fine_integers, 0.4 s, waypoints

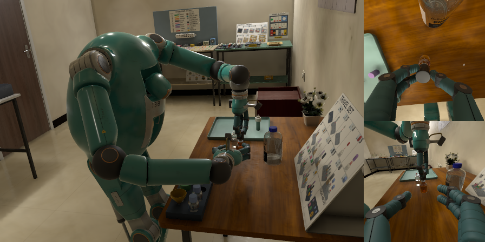R 448 -92 110, 2 99 -15, 100 -2 0, 51, tips 0 -35 145, 12 34 147, -12 33 147. L 445 77 101, -1 5 -100, -18 -98 -5, 18, tips 0 18 145, 12 -17 146, -12 -18 146. Base. Camera 627 -1092 587, -32 88 -34, 95 31 -8
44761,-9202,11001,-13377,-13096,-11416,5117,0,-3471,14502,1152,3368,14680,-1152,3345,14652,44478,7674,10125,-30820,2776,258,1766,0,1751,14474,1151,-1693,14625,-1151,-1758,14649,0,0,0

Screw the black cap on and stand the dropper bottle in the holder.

44771,-9180,10988,-13375,-13095,-11417,5140,0,-3408,14507,1151,3346,14674,-1152,3316,14646,44481,7690,8739,-30825,2769,240,323,0,-801,13213,1151,303,13821,-1152,347,13774,7,0,-1
